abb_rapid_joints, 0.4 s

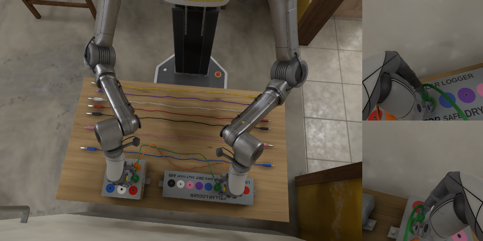R joints 35 23 -27 85 22 -66 52, 761 -169 91, 6 32 -94, 99 -17 0, 4, tips 16 37 134, 17 66 135, 7 48 68, -11 47 60. L joints 37 28 -39 83 24 -60 61, 763 159 68, 5 -32 -95, -98 -17 0, 2, tips 16 -37 134, 17 -63 136, 7 -49 68, -11 -46 60. Torso joints 831. Base. Camera 829 27 1045, -31 -4 -95, -10 99 -1
T_ROB_R: MoveAbsJ [34.9,22.6,-27.4,85.4,22.0,-66.0,51.8], vmax, fine, tool0;
T_ROB_R: g_MoveTo 3.6;
T_ROB_R: Set_thumb [16.4,37.4,133.8];
T_ROB_R: Set_index [17.0,66.0,135.2];
T_ROB_R: Set_middle [6.6,48.4,67.8];
T_ROB_R: Set_ring [-11.0,46.6,60.3];
T_ROB_L: MoveAbsJ [37.5,27.7,-38.6,83.0,24.3,-59.6,61.4], vmax, fine, tool0;
T_ROB_L: g_MoveTo 2.5;
T_ROB_L: Set_thumb [16.4,-37.2,133.7];
T_ROB_L: Set_index [17.4,-63.1,135.9];
T_ROB_L: Set_middle [6.9,-48.6,67.7];
T_ROB_L: Set_ring [-10.8,-46.4,60.0];
Set_torso [831.4];
Set_base [0.0,0.0,0.0];

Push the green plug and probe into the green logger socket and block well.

T_ROB_R: MoveAbsJ [36.1,24.4,-25.8,90.4,23.7,-71.7,52.1], vmax, fine, tool0;
T_ROB_R: g_MoveTo 6.4;
T_ROB_R: Set_thumb [16.4,35.3,133.8];
T_ROB_R: Set_index [17.0,68.1,135.2];
T_ROB_R: Set_middle [6.6,48.4,68.8];
T_ROB_R: Set_ring [-11.0,46.1,61.3];
T_ROB_L: MoveAbsJ [38.4,30.1,-36.9,88.5,26.3,-64.9,61.6], vmax, fine, tool0;
T_ROB_L: g_MoveTo 11.2;
T_ROB_L: Set_thumb [15.3,-30.7,133.6];
T_ROB_L: Set_index [16.5,-69.5,135.0];
T_ROB_L: Set_middle [6.9,-48.1,71.7];
T_ROB_L: Set_ring [-10.8,-45.4,64.5];
Set_base [0.0,0.1,0.0];
